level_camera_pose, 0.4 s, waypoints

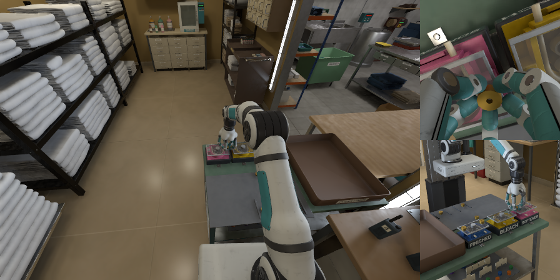R 104 728 691, -1 100 0, 33 0 -94, 24, tips 0 -19 147, 18 -6 146, 13 16 146, -12 16 146, -19 -6 147. Base. Camera 1673, 0 70 72, 100 0 0
R526682423499600500533500406024t500500500i500500500m500500500r500500500l500500500 B500500500

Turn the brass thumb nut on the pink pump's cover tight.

R526682423500600500540500408032t500496499i504499500m502502500r497504499l496498499
